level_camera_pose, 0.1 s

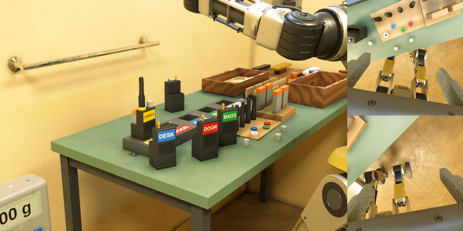R 579 238 1424, 0 100 0, 92 0 38, 110. L 316 182 1313, 0 100 0, 92 0 38, 110. Base. Camera 1276, 0 31 95, 100 0 0
R645560606500600500592500538110 L579546578500600500592500538110 B500500500

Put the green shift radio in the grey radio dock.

B526502566
